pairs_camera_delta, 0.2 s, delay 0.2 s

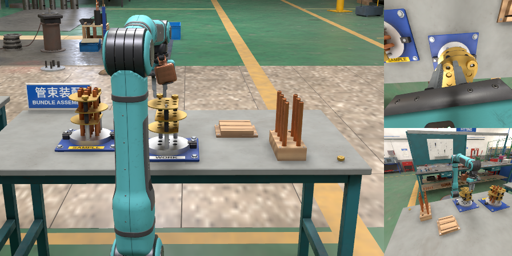R -118 -125 1859, 1 95 32, 98 -6 16, 25. Base. Camera 680, 0 -95 -32

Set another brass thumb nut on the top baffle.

position x=+0 y=+0 z=+0 rotation rx=-0.1 ry=-0.1 rz=+0.0 grip=+15 | base forward=+0 left=+0 turn_left=+0.0
